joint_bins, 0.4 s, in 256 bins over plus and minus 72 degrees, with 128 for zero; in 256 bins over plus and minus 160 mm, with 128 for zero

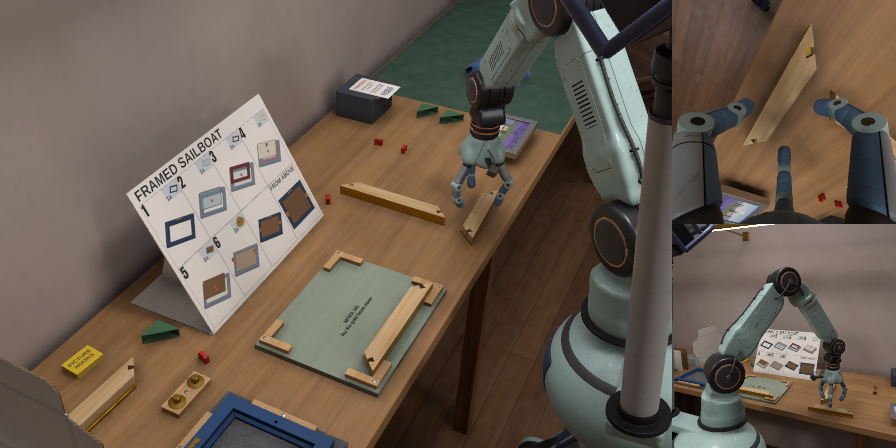R joints 41 28 112 8 35 -51, 334 -301 63, 0 0 -100, 100 7 0, 76, tips 0 -46 147, 40 23 146, -39 23 146. Torso joints 281. Base. Camera -85 1095 1021, 39 -71 -59, -88 -48 0

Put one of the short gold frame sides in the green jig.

128 133 130 129 122 127 88 128 141 128 118 122 128 137 122 128 128 128 128 128
